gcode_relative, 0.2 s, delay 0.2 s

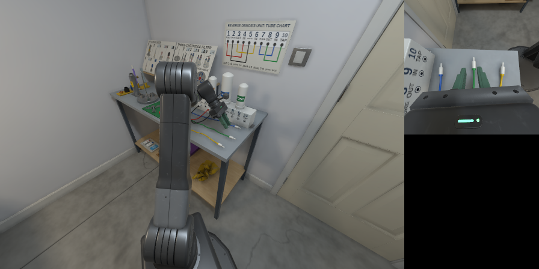R 440 -405 77, -50 -37 -78, -58 81 -1, 25. Camera -89 -35 512, 72 -30 -62, -38 -92 0

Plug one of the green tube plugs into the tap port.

G91 G1 X-0.2 Y-0.4 Z0.1 A0.1 B-0.1 C-0.2 S25.5
